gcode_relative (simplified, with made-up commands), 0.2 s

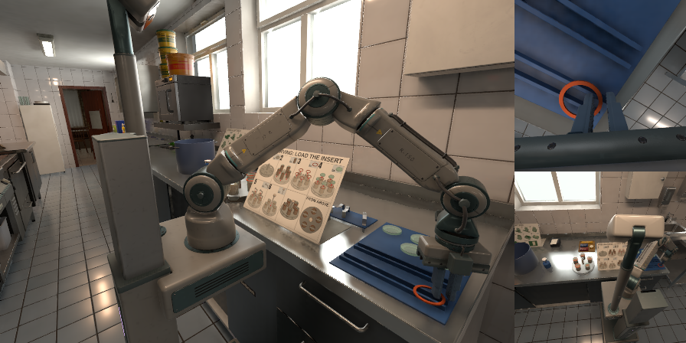R 354 -508 30, 0 1 -100, 58 -81 -1, 16. Base. Camera -233 -610 429, 59 76 -25, 78 -62 -3

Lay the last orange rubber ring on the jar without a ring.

G91 G1 X0.1 Y-0.1 Z-1.3 A0.0 B-0.4 C0.0 S10.9
